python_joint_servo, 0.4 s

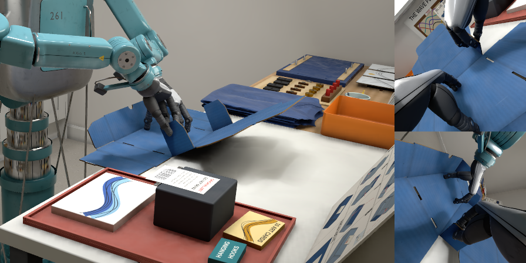R joints 64 44 -74 98 73 -42 -52, 538 -124 868, 48 -1 -88, -2 100 -2, 0, tips 14 40 125, 22 52 126, 5 53 124. L joints 44 11 -67 101 3 -90 68, 463 1 815, 1 -1 -100, -100 0 -1, 88, tips 14 7 124, 21 -98 126, 4 -95 124. Torso joints 302. Base. Camera 1071 -1217 1281, -37 87 -32, 90 42 9
right.servo_j([1.122, 0.762, -1.284, 1.713, 1.267, -0.731, -0.912])
right.gripper.move(0.000)
right.move_thumb(0.014, 0.040, 0.125)
right.move_index(0.022, 0.052, 0.126)
right.move_middle(0.005, 0.053, 0.124)
left.servo_j([0.766, 0.196, -1.170, 1.759, 0.060, -1.568, 1.182])
left.gripper.move(0.088)
left.move_thumb(0.014, 0.007, 0.124)
left.move_index(0.021, -0.098, 0.126)
left.move_middle(0.004, -0.095, 0.124)
torso.move(0.302)
base.move(0.000, 0.000, 0.000)

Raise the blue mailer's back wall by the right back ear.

right.servo_j([1.070, 0.766, -1.291, 1.794, 1.084, -0.751, -0.691])
right.move_thumb(0.018, 0.061, 0.116)
right.move_index(0.020, 0.038, 0.119)
right.move_middle(0.005, 0.050, 0.122)
left.servo_j([0.763, 0.195, -1.164, 1.730, 0.086, -1.556, 1.175])
left.move_thumb(0.015, 0.004, 0.125)
left.move_index(0.021, -0.098, 0.125)
left.move_middle(0.004, -0.099, 0.125)
